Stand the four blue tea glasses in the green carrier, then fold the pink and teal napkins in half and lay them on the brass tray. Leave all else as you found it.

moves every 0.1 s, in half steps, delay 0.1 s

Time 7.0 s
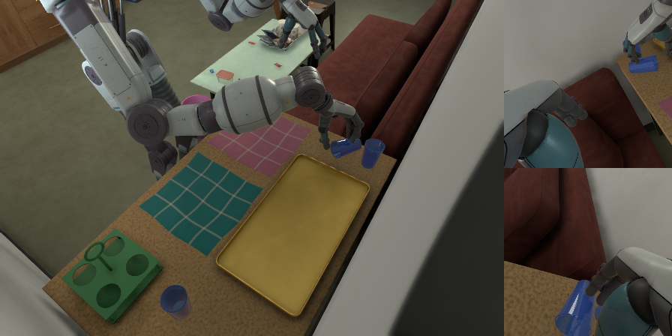C550 R565684432511597477591500542068t522520653i530611655m506606654e427652422 L540653516499600500411499546119t521514652i530370654m506370654e467662608

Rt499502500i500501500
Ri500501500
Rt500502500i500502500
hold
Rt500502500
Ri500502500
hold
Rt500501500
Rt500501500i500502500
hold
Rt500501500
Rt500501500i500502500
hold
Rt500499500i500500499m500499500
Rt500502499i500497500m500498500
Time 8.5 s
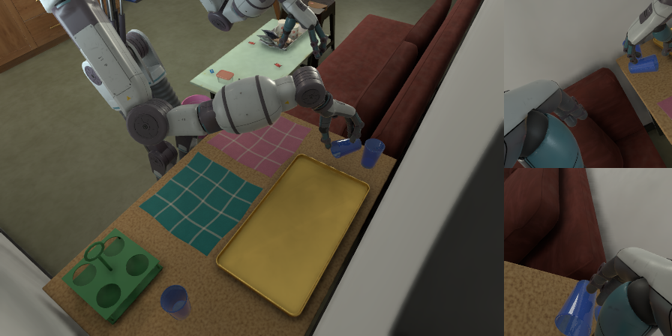C550 R565684432511597477591500542066t522525653i530616655m506605654e427652422 L540653516499600500411499546119t521514652i530370654m506370654e467662608

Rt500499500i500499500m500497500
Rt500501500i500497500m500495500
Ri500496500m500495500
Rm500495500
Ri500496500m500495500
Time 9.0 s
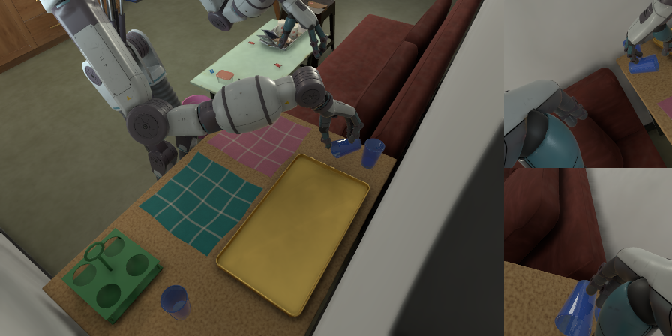C550 R565684432511597477591500542060t522526653i530612655m506600655e427652422 L540653516499600500411499546119t521514652i530370654m506370654e467662608

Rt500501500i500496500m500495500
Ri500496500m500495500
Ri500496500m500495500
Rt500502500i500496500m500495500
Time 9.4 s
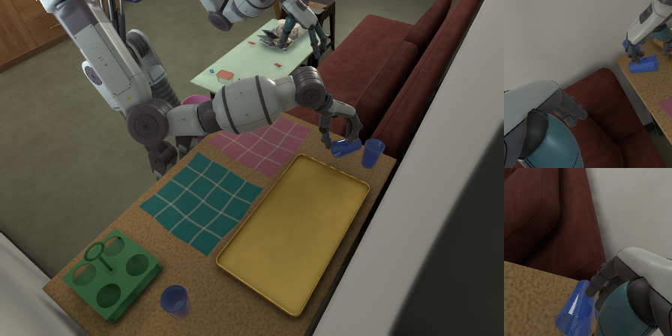C550 R565684432511597477591500542055t522526653i530608655m506595655e427652422 L540653516499600500411499546119t521514652i530370654m506370654e467662608

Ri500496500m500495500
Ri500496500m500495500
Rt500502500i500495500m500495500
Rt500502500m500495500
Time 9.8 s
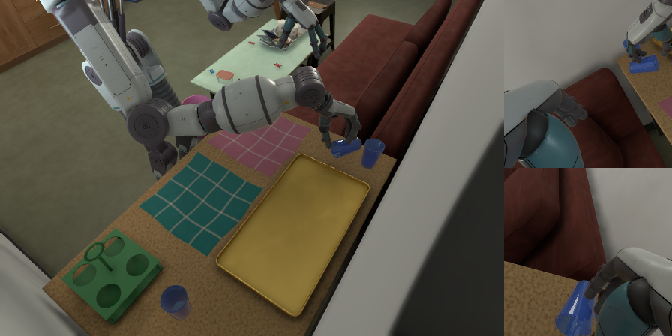C550 R565683432511597477591500543047t522528653i530603655m506588655e427652422 L540653516499600500411499546119t521514652i530370654m506370654e467662608

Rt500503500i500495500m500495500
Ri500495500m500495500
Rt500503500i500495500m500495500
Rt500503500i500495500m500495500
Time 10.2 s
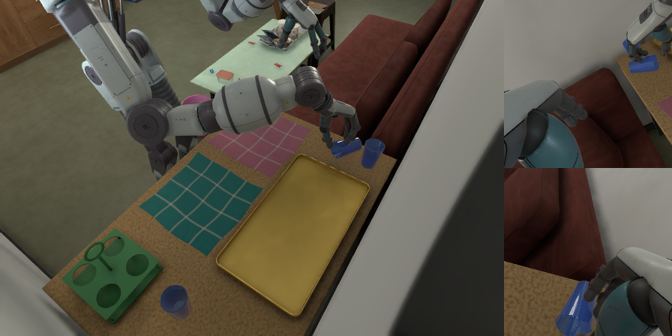C550 R565683432511597477591499543039t522530653i530598655m506582655e427652422 L540653516499600500411499546119t521514652i530370654m506370654e467662608

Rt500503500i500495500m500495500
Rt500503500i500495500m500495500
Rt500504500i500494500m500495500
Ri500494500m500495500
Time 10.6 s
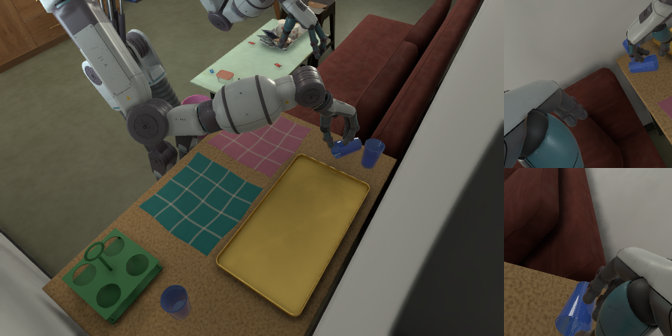C550 R565683432512597477590499543031t522534653i530594655m506576655e427652422 L540653516499600500411499546119t521514652i530370654m506370654e467662608

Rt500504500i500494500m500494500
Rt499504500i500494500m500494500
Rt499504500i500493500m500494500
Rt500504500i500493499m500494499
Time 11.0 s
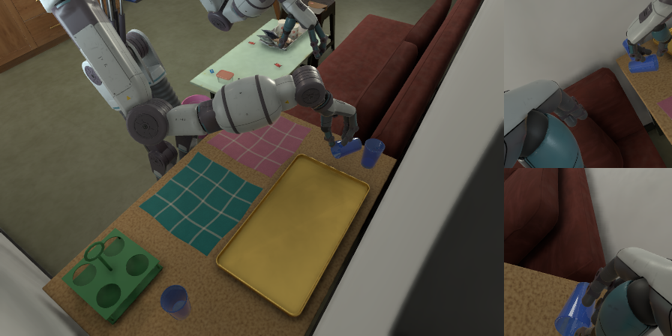C550 R565683432512597477590499543021t521538653i530589655m506570655e427652422 L540653516499600500411499546119t521514652i530370654m506370654e466662608

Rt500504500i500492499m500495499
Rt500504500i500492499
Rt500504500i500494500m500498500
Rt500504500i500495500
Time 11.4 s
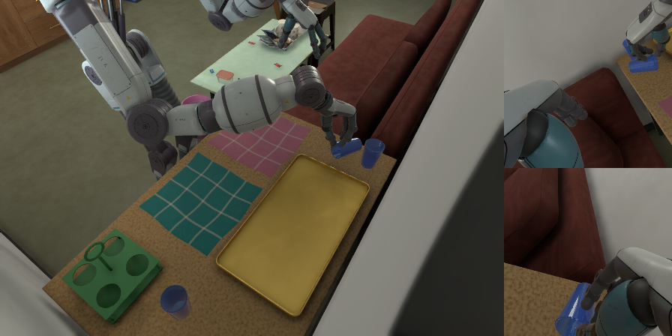C550 R565683432512597477590499543011t521543653i530583655m506565654e427652422 L540653516499600500411499546119t521514652i530370654m506370654e466662608

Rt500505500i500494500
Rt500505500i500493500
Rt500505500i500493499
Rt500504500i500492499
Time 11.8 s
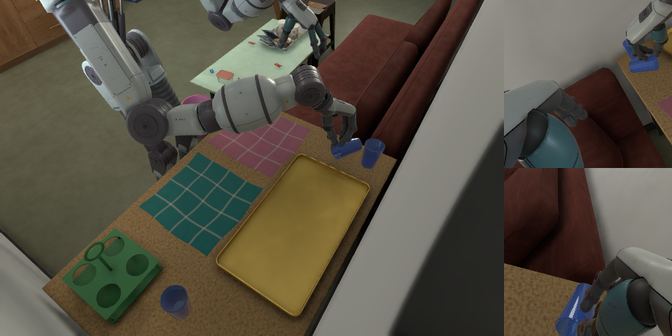C550 R565683432512597477590499543003t522548653i530579656m506564654e427652422 L540653516499600500411499546119t521514652i530370654m506370654e466662608

R497496496t500494500i500493499m500509500
R497476496t500489500i500497499m500512500
R504460497502502500500t500486500i500504499m500513500
R510456498506508497500t500487500i500510500m500512500
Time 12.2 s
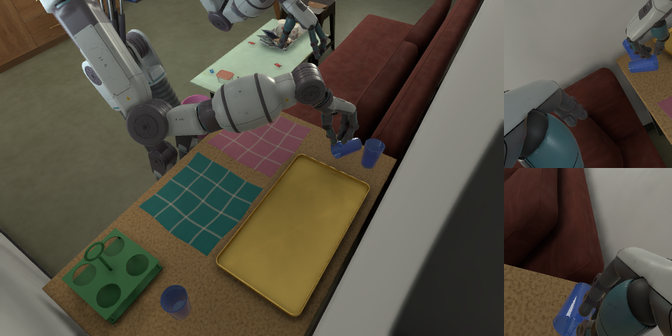C550 R565679432512597477591499542010t522543653i530573654m506573654e427652422 L540653516499600500411499546119t521514652i530370654m506370654e467662608

R508472501511516496500t500488500i500513500m500512500
R506488499517524495500t500488500i500513501m500512500e494512513
R504498497519528493500t500488500i500512500m500512500e486510500
R502498498519530493500t500488500i500511500m500511500e482510499
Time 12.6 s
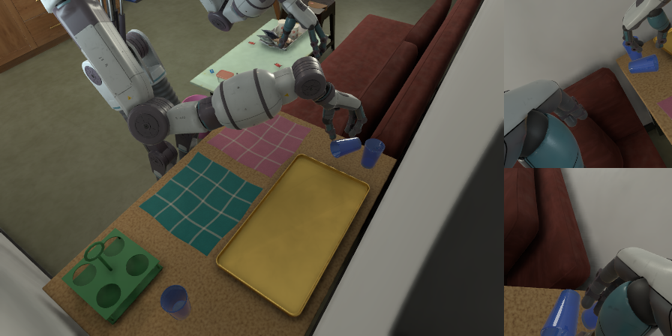C550 R566674432512598486595492529039t522529653i530588655m506588654e428652423 L540653516499600500411499546119t521514652i530370654m506370654e467662608

R499498496521530492500t500488500i500511500m500511500
R500500498521530492500t500488500i500511500m500511500e481518517
R502500498521530490500t500488500i500511500m500511500e480512503
R502498500519528491500t500489500i500511500m500511500e480512503
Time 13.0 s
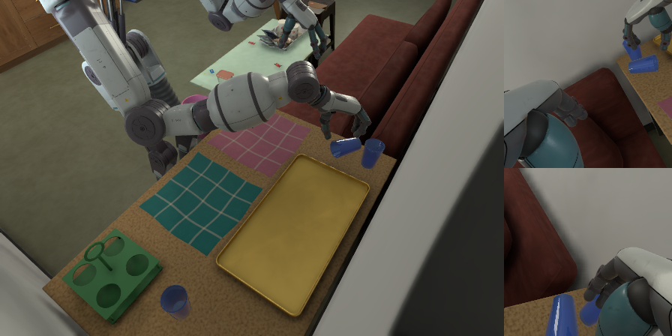C550 R567674432516599497599484506067t521514654i530602655m506602654e424655425 L540653516499600500411499546119t521514652i530370654m506370654e467662608

R500504498519528493500m500508500e482514511
R502500498521528492500e483512507
R502498498521530490500e483512509
R500504498521530490500e482516515
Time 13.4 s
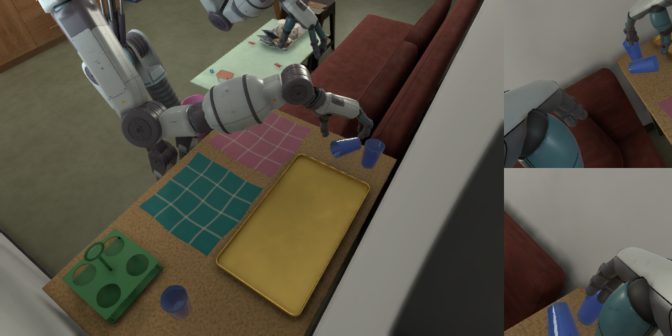C550 R567673431522597508596479482085t521505654i530611655m506611654e421657426 L540653516499600500411499546119t521514652i530370654m506370654e467662608

R500502500519530493500e484512513
R500500498519528493500e487508506
R502500498521528492500e484508503
R500504498521530492500e486508502
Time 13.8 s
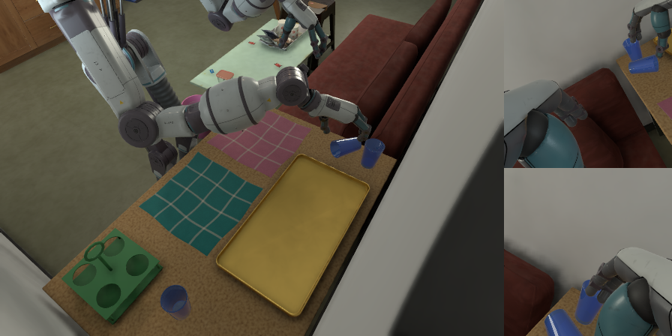C550 R568674431531594517588478459085t521505654i530611655m506611654e417659428 L540653516499600500411499546119t521514652i530370654m506370654e467662608

R500502498519530491500e487508504
R500502500519528491500e489508508
R500502502521528492500e491506510
R502502502521530492500e493506509
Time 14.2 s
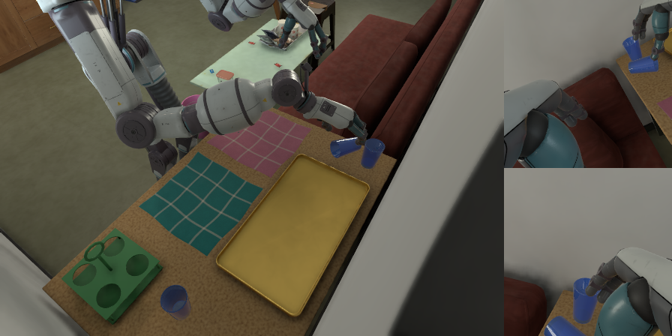C550 R568674431541588523576481437085t521505654i530611655m506611654e414661429 L540653516499600500411499546119t521514652i530370654m506370654e467662608

R502502500519530493500e495506509
R500504500519528493500e495506509
R500500500519528493500e495504509
R500502500521530492500e498504511
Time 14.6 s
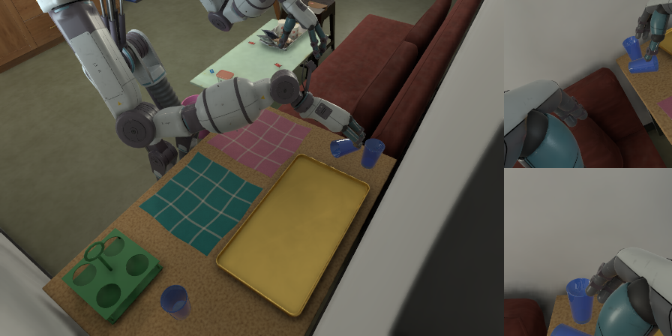C550 R569673431552582526559488420085t521505654i530611655m506611654e413662430 L540653516499600500411499546119t521514652i530370654m506370654e467662608

R500506500521530492500e500506510
R500504502519530493500e501504508
R500502500515522493500e503502506
R502498500508510497500
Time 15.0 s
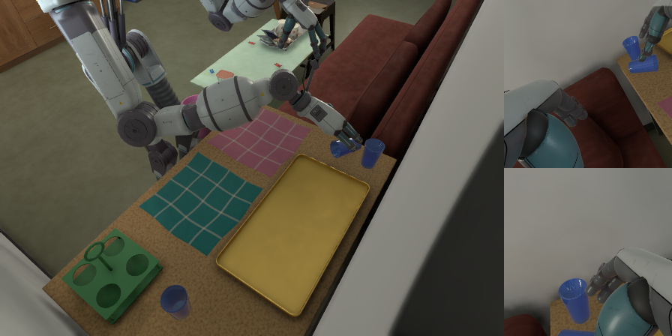C550 R569674432562574526540499408085t521505654i530611655m506611654e413663432 L540653516499600500411499546119t521514652i530370654m506370654e467662608

R500502500
hold
hold
R498516502500502500500t500503500i500497500m500497500e497494484
R499536504i500498500m500499500e496490474
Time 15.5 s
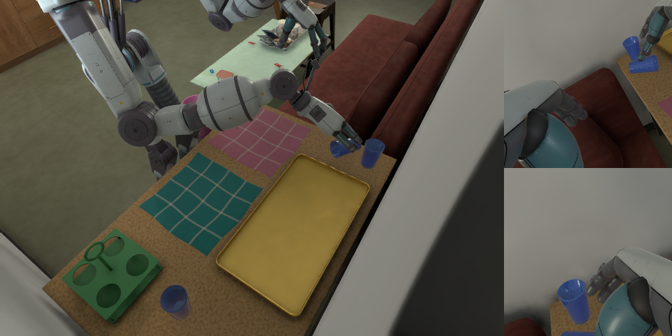C550 R569674432563573526538500408085t521505654i530611655m506611654e413663433 L540653516499600500411499546119t521514652i530370654m506370654e467662608

R497552505498502502500t500501500i500499500m500499500e492496487
R497556505i500499500m500499500e491506506
R498556502t500504500i500497500m500498500e490510512
R500554502t500500499i500499500m500499500e492508512
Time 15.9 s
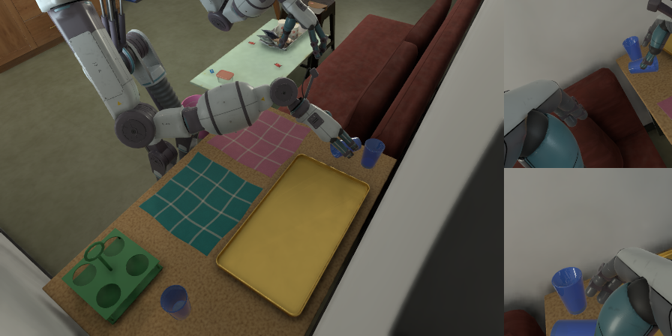C550 R569683432563574524537500407082t521507654i530609655m506610654e412663431 L540653516499600500411499546119t521514652i530370654m506370654e467662608

R500542500t500502500i500499500m500499500e493506509
R498532500t500499500i500501500e495504507
R498518500e497502505
R500506500t500499500e498500502
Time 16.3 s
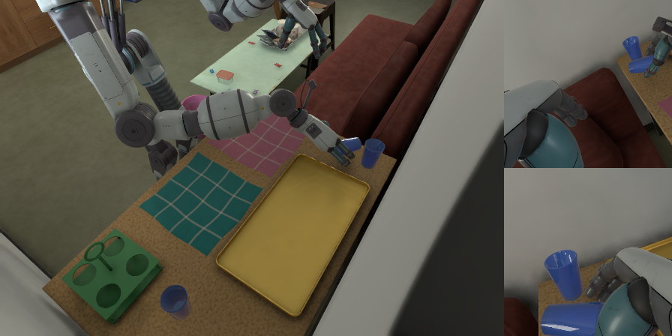C550 R569693432563574525537500407079t522509653i530607655m506608654e410664433 L540653516499600500411499546119t521514652i530370654m506370654e467662608

hold
hold
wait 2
R502498498
hold
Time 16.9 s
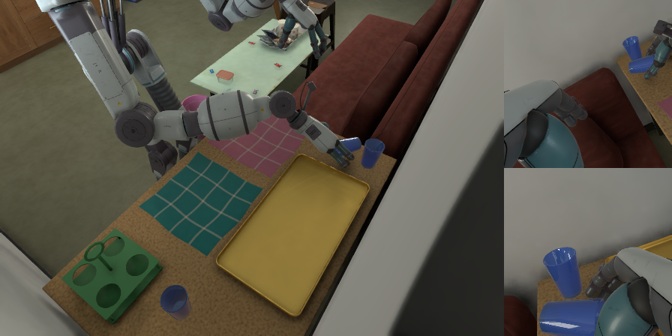C550 R569694432563574525537500407080t521508653i530608655m506608654e410664433 L540653516499600500411499546119t521514652i530370654m506370654e467662608

hold
hold
Rt500503500i500497500m500497500
Rt500505500i500496500m500495500
Ri500495500m500495500
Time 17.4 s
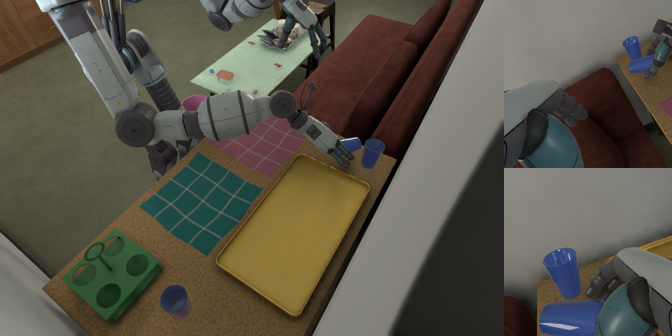C550 R569693432563574525537500407077t521509653i530607655m506607654e410664433 L540653516499600500411499546119t521514652i530370654m506370654e467662608

Rt500504500i500495500m500495500
Rt500504500i500495500m500495500
Rt500504500i500495500m500495500
Rt500504500i500495500m500495500
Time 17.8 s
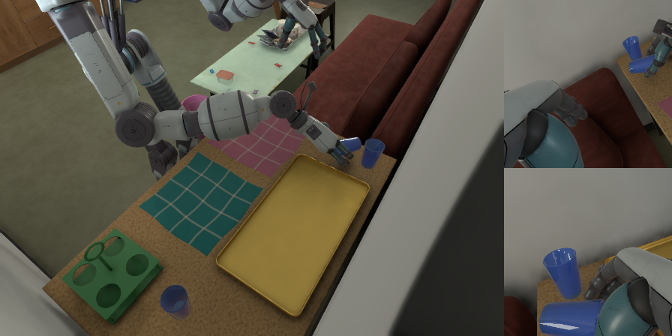C550 R569693432563574525537500407066t522514653i530600655m506600654e410664433 L540653516499600500411499546119t521514652i530370654m506370654e467662608

Rt500504500i500495500m500495500
Rt500504500i500495500m500495500
Rt500504500i500495500m500495500
Rt500504500i500495500m500495500
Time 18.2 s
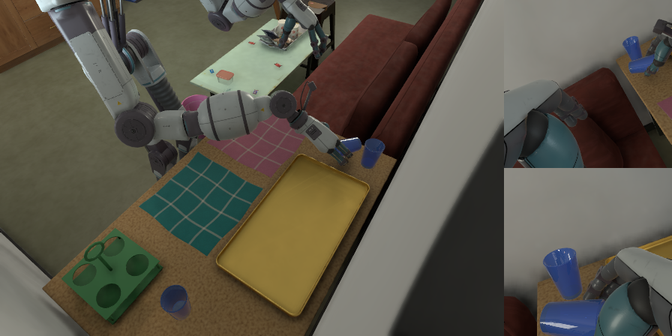C550 R569693432563574525537500407055t522519653i530594655m506594654e410664433 L540653516499600500411499546119t521514652i530370654m506370654e467662608

Rt500504500i500499500m500495500
Rt499500500i500499500m500499500
Rt500505499i500496499
Rt500509499i500493499m500498499
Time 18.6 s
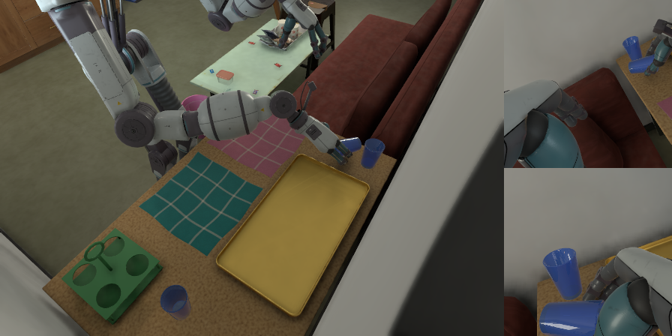C550 R569693432563574524537500407053t522519653i530593655m506592655e410664433 L540653516499600500411499546119t521514652i530370654m506370654e467662608

Rt501513499i500492499m500497499
Rt501511499m500496499
Rt501512499i500491499m500495499
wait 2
R500478500t500512498
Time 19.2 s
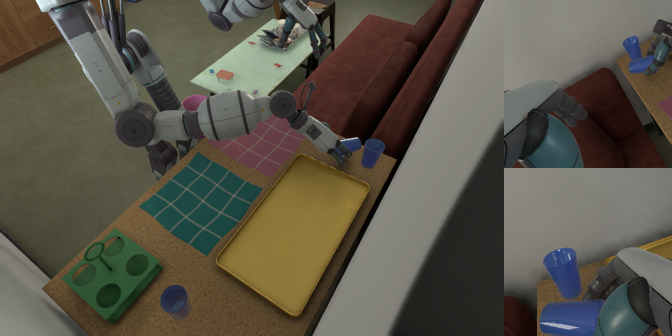C550 R569693432563574525537500407050t522521653i530592655m506591654e410664433 L540653516499600500411499546119t521514652i530370654m506370654e467662608

R498452500
R493424495e502490477
R482410487e498488466
R460410470499500506500e488484455
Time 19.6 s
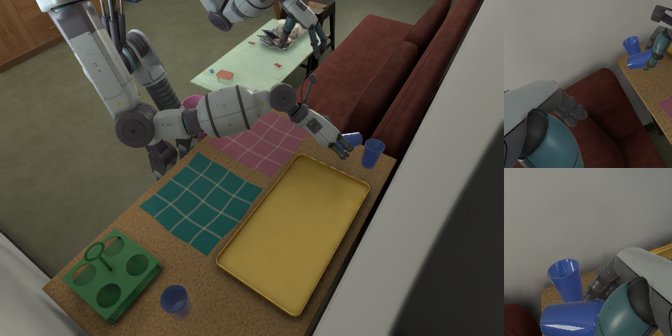C550 R568685432563574524537500407050t521521653i530591655m506591654e411663431 L540653516499600500411499546119t521514652i530370654m506370654e467662608

R440426457496500513500e479482447
R426450446493500519500e470480440
R417476441490500526500e463480439
R414490438490500526500e457478440
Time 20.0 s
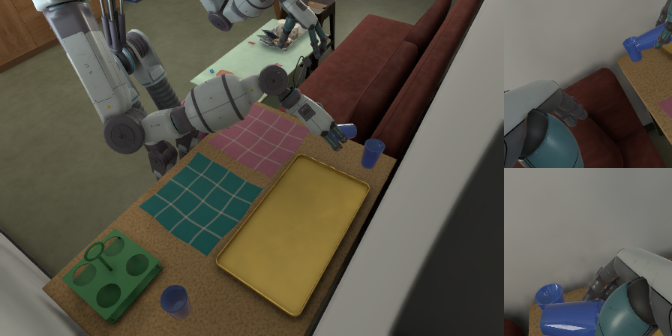C550 R557669424557579522536500407050t521521653i530591655m506591654e406660421 L540653516499600500411499546119t521514652i530370654m506370654e467662608

R412496436490500526500e456478443
R410500436491500528500e454476445
R412498436491500528500e456474447
R414496436491500528500e456470447
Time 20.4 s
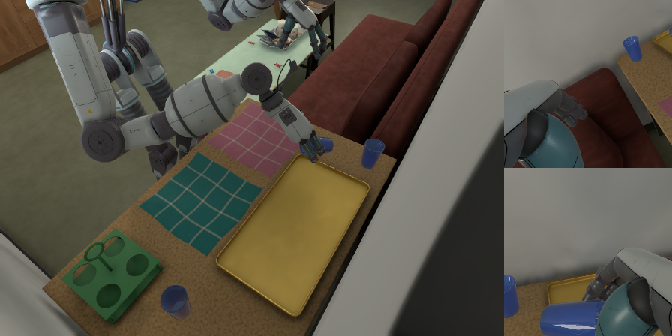C550 R537669411541590515536500407050t521521653i530591655m506591654e396656409 L540653516499600500411499546119t521514652i530370654m506370654e467662608

R412500436491500528500e455470449
R412498436491500528500e453468451
R412498436491500528500e453466453
R412500436491500528500t502513498e453466453
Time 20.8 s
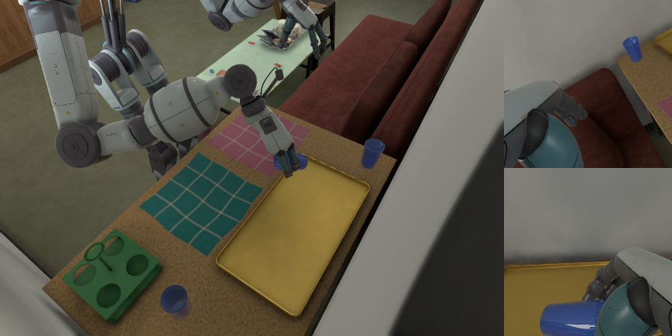C550 R518668397523597509536500407050t521521653i530591655m506591654e386650398 L540653516499600500411499546119t521514652i530370654m506370654e466662608

R410502436491500528500e452464455
R410500436491500528500e450462458
R412496436490500526500e451458460
R412500438491500528500e451458460
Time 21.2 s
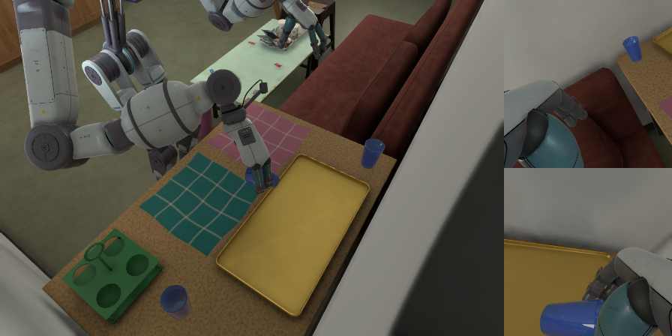C550 R498669384505600502536500407049t522521653i530592655m506591654e375642389 L540653516499600500411499546119t521514652i530370654m506370654e467662608

R412502436491500528500e451456462
R412500436491502528500e452454466
R412500438490502526500e450454468
R412500438490500526500e450452470
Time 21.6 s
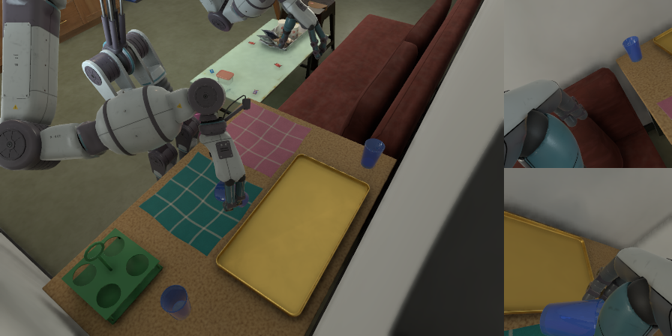C550 R479669371485599495535500407049t522521653i530592655m506591654e364633382 L540653516499600500411499546119t521514652i530370654m506370654e467662608

R413504440491500528500e451452472
R414498438490500526500e453448474
R412502438490500526500t500512499e451448476
R412502438490500526500e454448479
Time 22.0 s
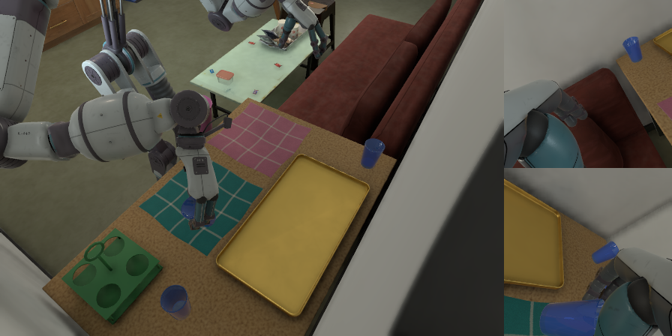C550 R459669357467594488535501406049t522521653i530592655m506591654e353622376 L540653516499600500411499546119t521514652i530370654m506370654e467662608

R415502439490502526500e456446481
R415502439490502526500
R415504441490500526500
R424502448492500522500
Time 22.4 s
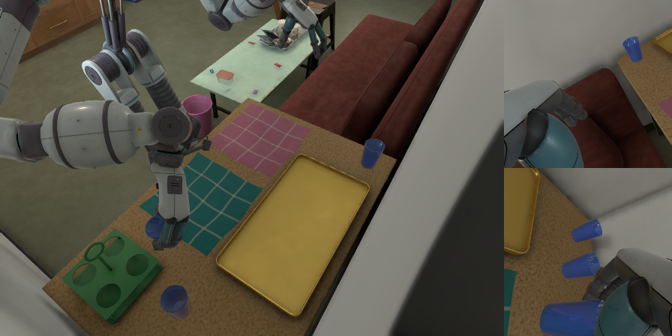C550 R440669344450585482535500406050t522521653i530592655m506591654e343611371 L540653516499600500411499546119t521514652i530370654m506370654e466662608

R438500456493500517500
R454500467494500513500
R468500477496500511500
R484500489
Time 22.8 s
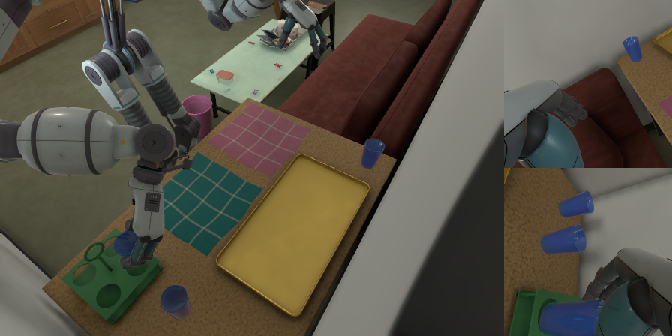C550 R426669334439576478535500406050t522521653i530592655m506591654e337602370 L540653516499600500411499546119t521514652i530370654m506370654e466662608

hold
hold
hold
R509510494
R515522491
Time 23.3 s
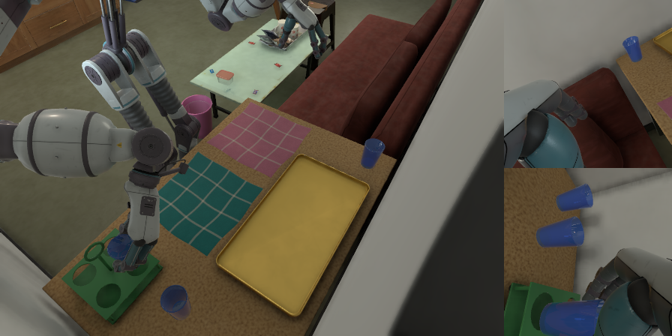C550 R423669333437574477535500406050t522521653i530592655m506591654e336601369 L540653516499600500411499546119t521514652i530370654m506370654e466662608

R511536492
R504542497
R500542500
R500536502t499512498m501496499
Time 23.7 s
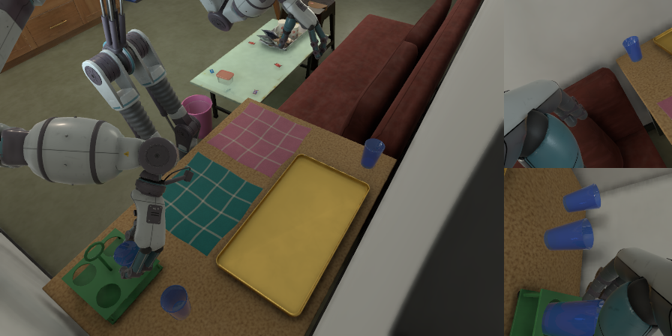C550 R425676331437574477534501406050t522521653i530592655m506591654e339607371 L540653516499600500411499546119t521514652i530370654m506370654e466662608

R500530502e505510503
R500520500
R500510500
hold
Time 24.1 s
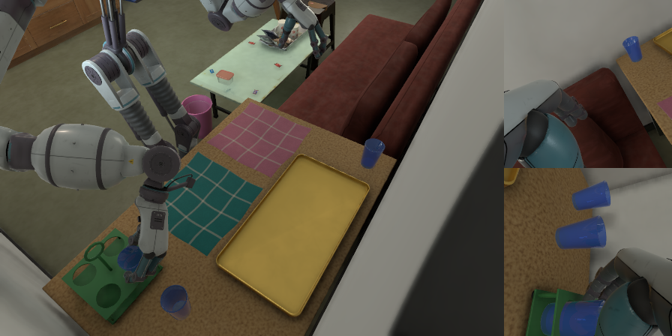C550 R426682332437574477535500406049t520521653i530591655m506591654e340609372 L540653516500600500411499546119t521514652i530370654m506370654e466662608

hold
R498508500t502509499i500494499m500497499
Rt501503500i500498500m500499500
Rt500499500i500501500m500501500
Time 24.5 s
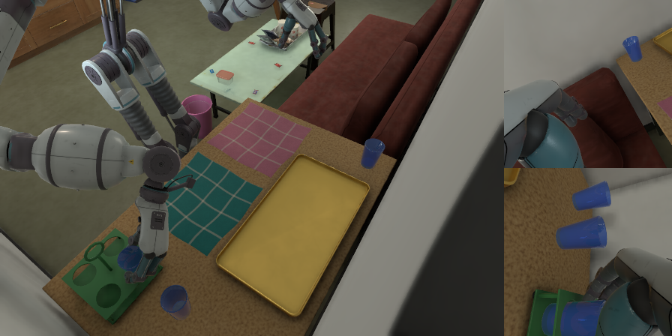C550 R426682332437574477535500406049t519521653i530591655m506591654e340609372 L540653516499600500411499546119t521514652i530370654m506370654e466662608

R500504500
R500498498t500499500i500501500m500501500
R500492498t500499500i500501500m500501500
R500476500t500497500i500503500m500503500
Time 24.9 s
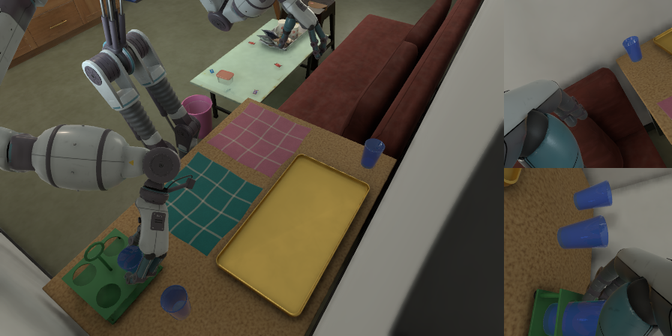C550 R425683332437574477535500406052t519519653i530593655m506592654e340609372 L540653516499600500411499546119t521514652i530370654m506370654e466662608

R502456502t501493500i500508500m500508500
R511430502t502491500i500511500m500511500
R525420506t502490500i500512500m500512500
R559436512t501490500i500511500m500512500
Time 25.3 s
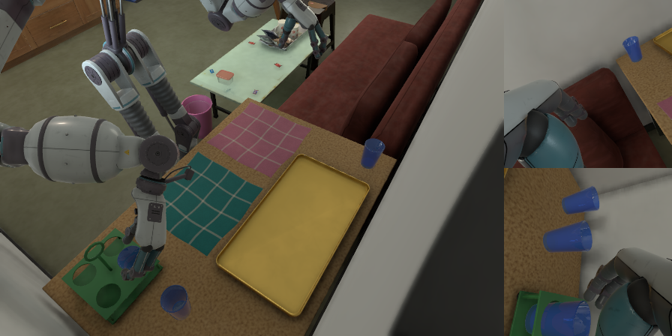C550 R427672332437574477535500406069t520512653i530602655m506601655e339606370 L540653516500600500411499546119t521514652i530370654m506370654e467662608

R587466524
R602488537501500496500t501497500e589564509
R603494545502502489500e583556512
R598496550504502485500
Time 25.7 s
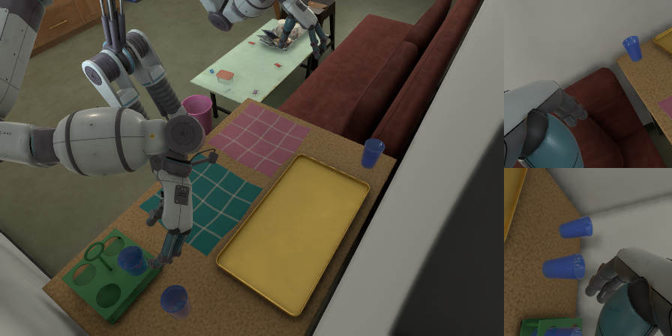C550 R442665336439576478535500406085t521505653i530610655m506611655e352614371 L540653516499600501411499546119t521514652i530370654m506370654e467662608

R594496553505500483500
R591500556505500483500
R593500555505502483500
R595498555505502483500e575536524
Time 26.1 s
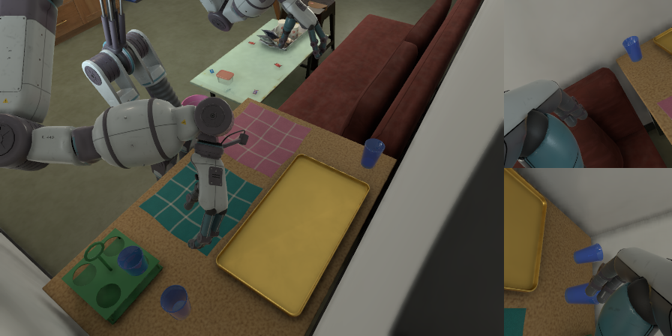C550 R465664349449584482533500406085t522505653i530611655m506611655e368625375 L540653516500600500411499546119t521514652i530370654m506370654e467662608

R593498555505500483500e573530524
R591498556505500483500e572530528
R591500556507500483500e573530534
R593500555507502481500e573526534
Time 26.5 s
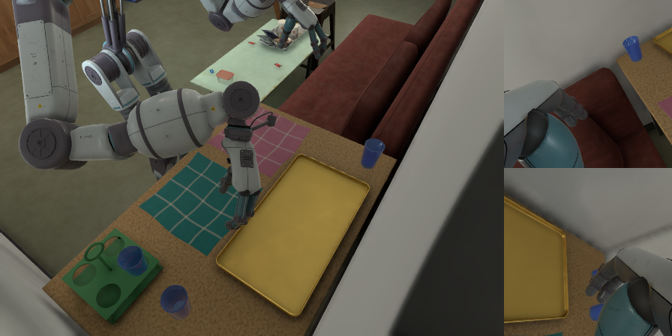C550 R483664359458590485532499405085t522505653i530611655m506611655e384632381 L540653516499600501411499546119t521514652i530370654m506370654e467662608

R593500555505502481500
R593498555505500483500
R593498555505500483500
R593498555505502481500
